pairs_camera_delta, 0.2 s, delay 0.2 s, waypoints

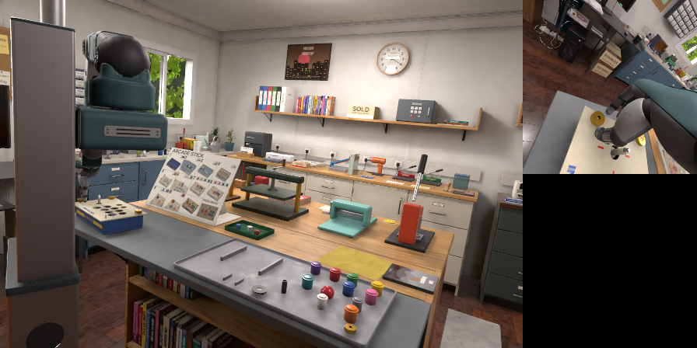R -689 90 1340, -9 98 17, -53 -19 82, 18, tips 15 24 124, 15 70 125, 7 44 74. Base. Camera 452, 9 -98 -16

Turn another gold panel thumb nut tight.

position x=-26 y=-2 z=-3 rotation rx=+0.3 ry=-2.7 rz=-0.8 grip=-1 thumb thumb_x=+0 thumb_y=+1 thumb_z=+0 index index_x=+0 index_y=-1 index_z=+0 middle middle_x=+0 middle_y=+0 middle_z=+0 | base forward=+0 left=+0 turn_left=+0.0
